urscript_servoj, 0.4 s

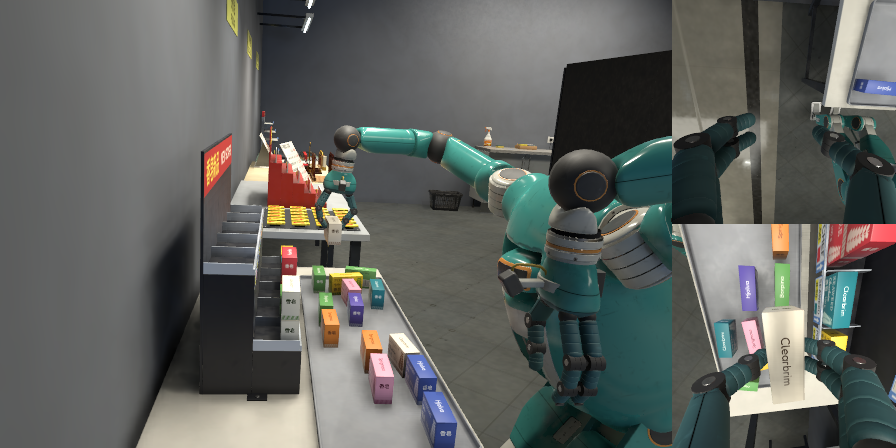R joints 100 102 -71 99 103 -86 20, 483 -447 975, 10 1 -100, 99 2 10, 32, tips 0 -24 146, 12 25 147, -12 25 146. L joints 72 136 -51 128 -59 76 -72, 302 437 993, 0 0 -100, 1 -100 0, 62, tips 0 40 145, 12 -39 146, -12 -39 146. Torso joints 411. Base. Camera 638 997 1293, -11 -97 -21, -99 10 6
servoj([1.7499, 1.7740, -1.2460, 1.7238, 1.8032, -1.4951, 0.3559]) # right
rq_move(191) # right
set_thumb([0.000, -0.024, 0.146]) # right
set_index([0.012, 0.025, 0.147]) # right
set_middle([-0.012, 0.025, 0.146]) # right
servoj([1.2565, 2.3749, -0.8871, 2.2307, -1.0240, 1.3230, -1.2527]) # left
rq_move(129) # left
set_thumb([0.000, 0.040, 0.145]) # left
set_index([0.012, -0.039, 0.146]) # left
set_middle([-0.012, -0.039, 0.146]) # left
set_torso([0.411])
set_base([0.000, 0.000, 0.0000])

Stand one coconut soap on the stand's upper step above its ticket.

servoj([1.8648, 1.5857, -1.1841, 1.2969, 1.7305, -1.7137, 0.1768]) # right
rq_move(222) # right
set_thumb([0.000, -0.015, 0.143]) # right
set_index([0.012, 0.017, 0.145]) # right
set_middle([-0.012, 0.018, 0.145]) # right
servoj([1.2550, 2.3735, -0.8894, 2.2307, -1.0253, 1.3213, -1.2528]) # left
rq_move(130) # left
set_thumb([0.000, 0.040, 0.146]) # left
set_index([0.012, -0.038, 0.146]) # left
set_middle([-0.012, -0.038, 0.146]) # left
set_base([0.000, 0.000, -0.0001])
